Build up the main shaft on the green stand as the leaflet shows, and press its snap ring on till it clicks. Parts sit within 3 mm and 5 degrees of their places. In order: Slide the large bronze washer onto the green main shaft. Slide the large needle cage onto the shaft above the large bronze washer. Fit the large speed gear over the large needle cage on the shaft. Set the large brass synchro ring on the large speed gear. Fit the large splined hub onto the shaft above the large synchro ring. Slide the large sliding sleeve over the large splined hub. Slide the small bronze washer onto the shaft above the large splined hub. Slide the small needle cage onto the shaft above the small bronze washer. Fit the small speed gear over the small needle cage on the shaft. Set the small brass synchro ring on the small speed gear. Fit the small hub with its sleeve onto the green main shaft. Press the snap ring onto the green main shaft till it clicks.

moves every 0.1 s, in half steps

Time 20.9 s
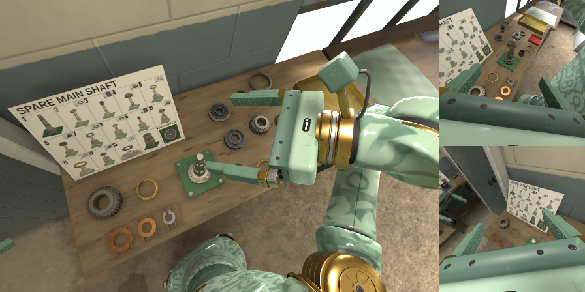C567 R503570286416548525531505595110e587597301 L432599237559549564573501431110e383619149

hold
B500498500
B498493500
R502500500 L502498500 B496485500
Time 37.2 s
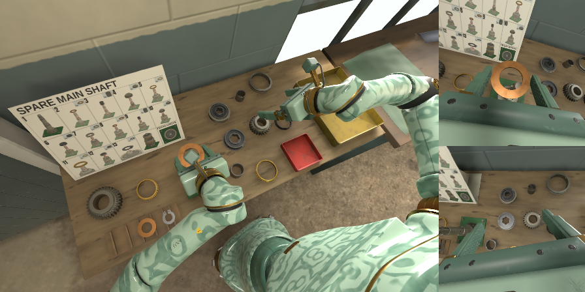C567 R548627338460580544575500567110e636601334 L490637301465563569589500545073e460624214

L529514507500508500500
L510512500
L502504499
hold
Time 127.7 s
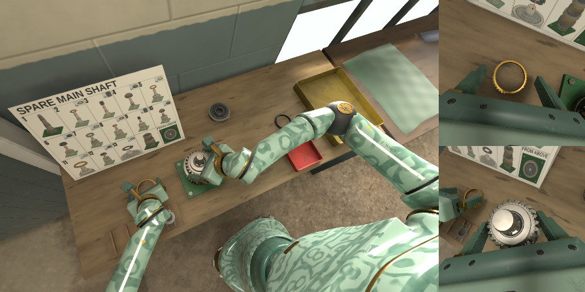C567 R493664301446581525543500590089e586614320 L447687285466580549582500557092e455624188

L500502502502504500500
L499506506502508500500
L496514507502514500500
L498520508501514502500
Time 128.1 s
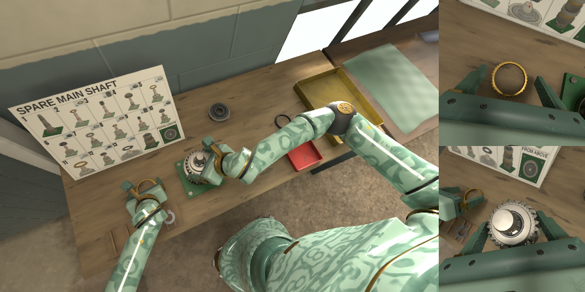C567 R493664301446581525543500590089e586614320 L447689286470580552586500551092e455624188

L499522504501510502500
L501522502500504500500
L500514500
L500504498
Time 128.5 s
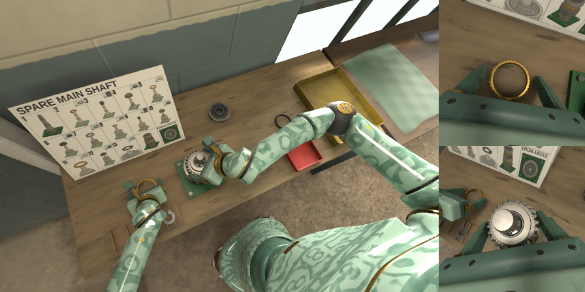C567 R493664301446581525543500590089e586614320 L447693287471580553588500548092e455626189

hold
R502506500502500500511 L500498498500500500460
L500498500500500500460
L500498500500500500460
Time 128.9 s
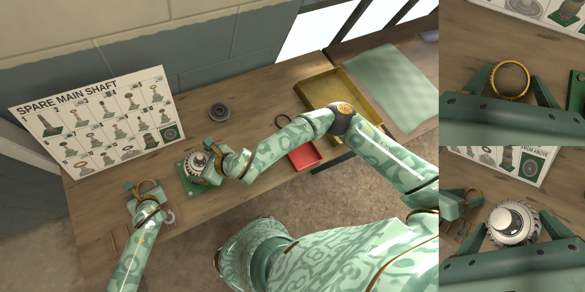C567 R493665301446580526543500590100e587615320 L447693286471580553588500548078e455626189

L500498500500500500490
R503496497 L502496499500500500490
R510484494 L502484499500500500490
R520470492500500500510 L503464503500500500490
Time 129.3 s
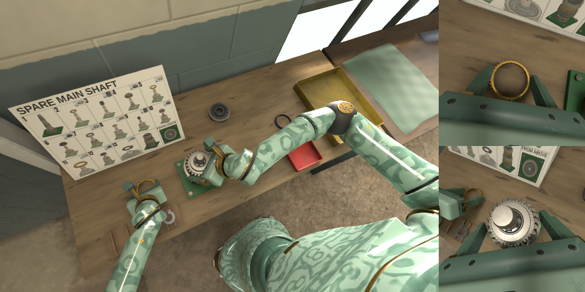C567 R494663300446580526543500590100e587614321 L447691287471580553588500548071e455626188

R540450497 L511434507500502500490
R556438505 L524414510500502500490
R564438525502500500500 L539402517500502500500
R562448543501500502500 L550400522500504500500
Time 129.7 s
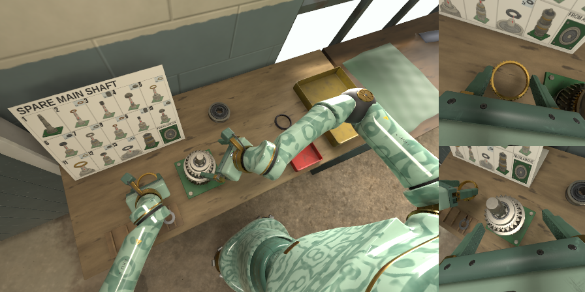C567 R506651303445579527543499590110e595607326 L452673289472580553588500547071e453620188

R553468554501502502500 L556402525
R542488559501504502500 L556402525500504500500
R529510577501510502500 L557400528500504500500e496458544
R523530594501514502500 L560402526500504500500
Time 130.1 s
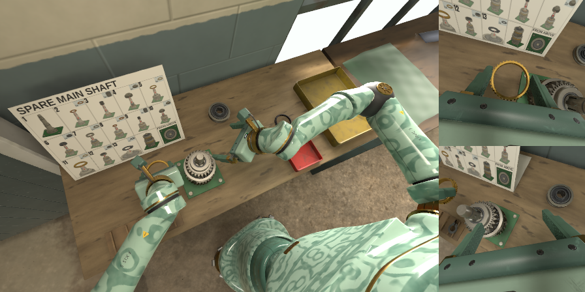C567 R513650318445578530547500588110e608606331 L464653294473579554589500545071e452613195

R517546603501516502500 L565408528498504500500
R511554603501516502500 L572414527500504500500
R505562600501518502500 L576430524500504500500
R502564597503518503500 L579448523
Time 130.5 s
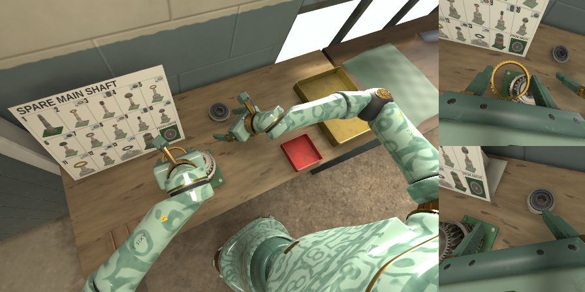C567 R515663339448577537558500582110e614613332 L479637299474580555591500542071e453604207

R500566597503518503500 L578472518
R498566596501516502500 L572492515
R495566591501516502500 L557514511
R494562585503516503500 L539530507
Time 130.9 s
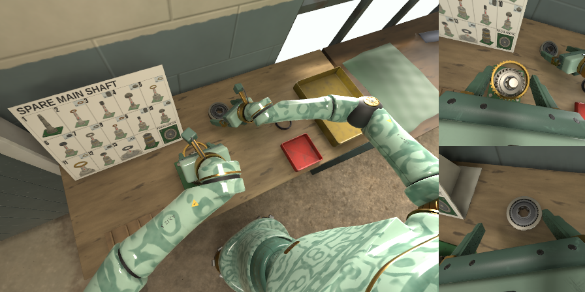C567 R515677359452576543567500574110e612620330 L492637302474580555591500542071e457601218

R495550565503514503500 L522550503
R496532544501510502500 L511564498
R497514520 L503558497
L500542498
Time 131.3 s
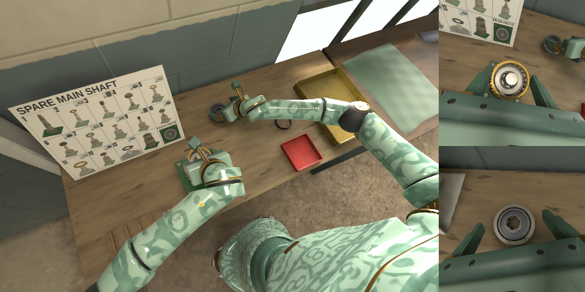C567 R514683367454576547571500570110e608624327 L494649303475580555591500542071e458608220

L500524498
hold
hold
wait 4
R499498498
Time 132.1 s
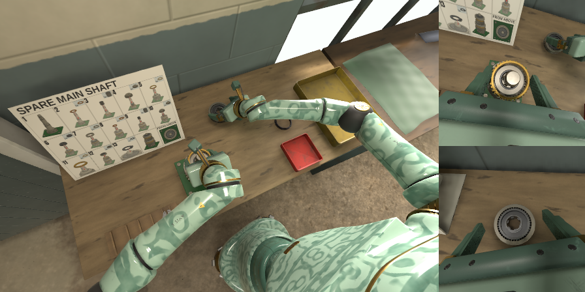C567 R514683367454575547571500570110e608624327 L494651303475580555591500542071e458610219

hold
hold
hold
L500500500
L500504500
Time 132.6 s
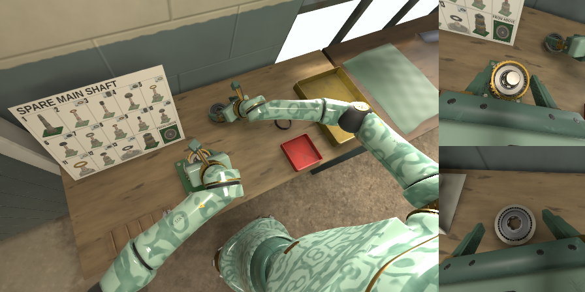C567 R514683367454575547571500570110e608624327 L494651303474580555591500542071e458610219

L500508498
L500510498
L500510498
L500508498
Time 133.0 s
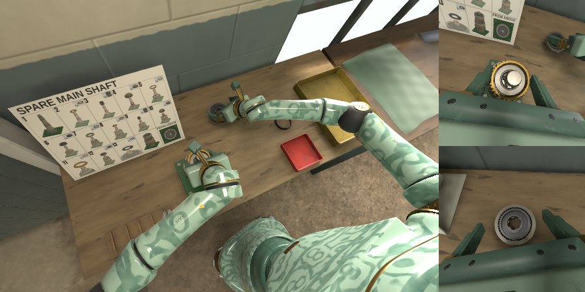C567 R514683367454575547571500570110e608624327 L494654303475580555591500542071e458612219

R500500500 L500508498
L500508500
L500510500
L502510499
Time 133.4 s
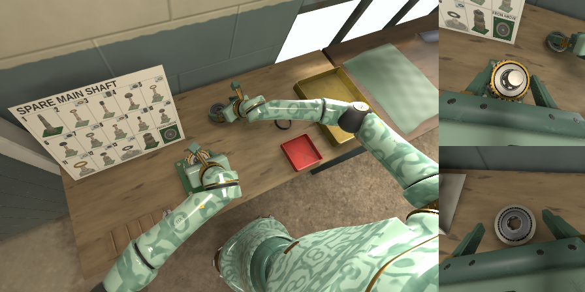C567 R514683367454575547571500570110e608624327 L493656303474580555591500542071e459613219

L502506499
L502504499
hold
hold
R497508503
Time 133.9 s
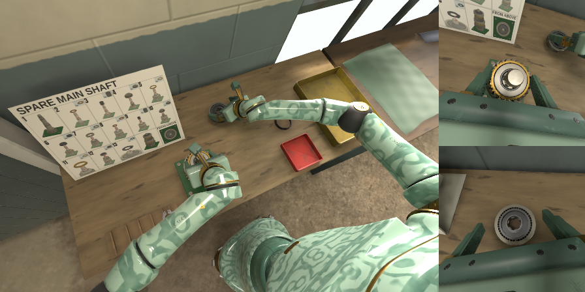C567 R514683367454575547571500570110e608624327 L494656303474579555591501542071e459613219

R494516507
R494524507
R497526505
R498530501
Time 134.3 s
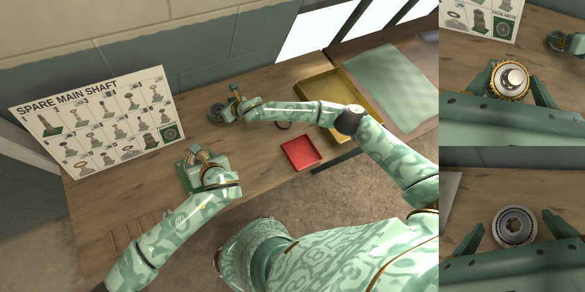C567 R513688368454576547571500570110e605626326 L494656303474579555591501542071e459613219

R500528500
R500526500
R500520500500500500460 L502504499500500498518
R500510498500500500460 L502502499
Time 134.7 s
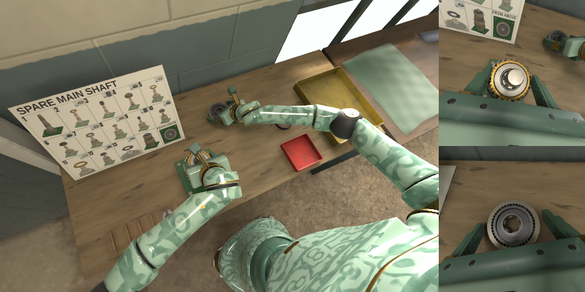C567 R512693368454576547571500570101e603628324 L494656303474579555591501542088e459614219

R502500500500500500460 L502496499
R500486498500500500490 L504482491
R499468494500500500490 L507468477500500500466
R496436483500494502490 L506450456498496500500
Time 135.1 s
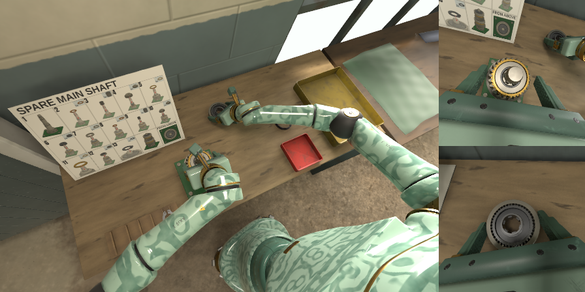C567 R512692368455576547571499570094e604628325 L494654301475580555591500542081e458612218

R494414466500488502500 L503438437499490498500
R490402446502482500500 L495448433499488498500
R484406428502476500500 L487466441497486497500
R481410422501472502500 L480484452496484499500
